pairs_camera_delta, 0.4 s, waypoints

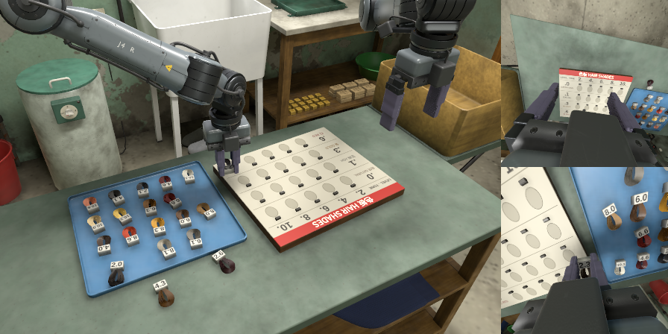R -52 1 937, 0 78 62, -96 18 -23, 23. L 290 -94 731, -1 78 62, -90 27 -35, 94. Base. Camera 1461, 1 -78 -62

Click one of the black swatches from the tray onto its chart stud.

R: position x=+138 y=-47 z=+42 rotation rx=+0.0 ry=-6.3 rz=-4.7 grip=-23 | L: position x=+0 y=+0 z=+0 | base forward=+0 left=+0 turn_left=+0.0
